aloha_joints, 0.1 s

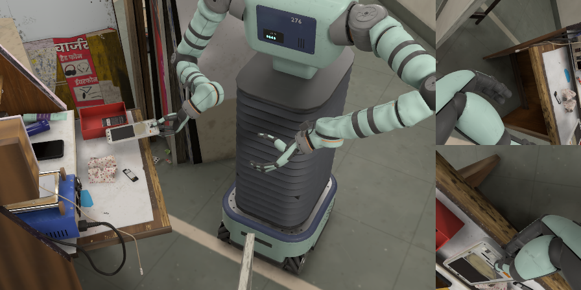R joints 13 31 -37 125 12 -125 -52, 421 -291 55, 72 -69 4, 7 1 -100, 0, tips 13 35 104, 18 42 105, 4 43 105. L joints 82 70 -108 127 135 24 59, 430 72 126, 6 -100 -4, -65 -7 76, 66, tips 13 0 104, 18 -78 105, 3 -79 105. Torso joints 191. Camera 1336 476 1034, -64 -38 -67, -50 87 -1
[1.431, 1.230, -1.888, 2.220, 2.364, 0.414, 1.028, 0.81, 0.013, 0.000, 0.104, 0.018, -0.078, 0.105, 0.003, -0.079, 0.105, 0.219, 0.539, -0.652, 2.174, 0.212, -2.178, -0.914, 0.00, 0.013, 0.035, 0.104, 0.018, 0.042, 0.105, 0.004, 0.043, 0.105, 0.191]

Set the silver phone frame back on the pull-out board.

[1.432, 1.229, -1.888, 2.220, 2.364, 0.414, 1.028, 0.82, 0.013, 0.000, 0.104, 0.018, -0.078, 0.105, 0.003, -0.079, 0.105, 0.221, 0.552, -0.680, 2.132, 0.180, -2.140, -0.892, 0.00, 0.023, 0.080, 0.063, 0.013, 0.007, 0.078, 0.004, 0.026, 0.093, 0.191]
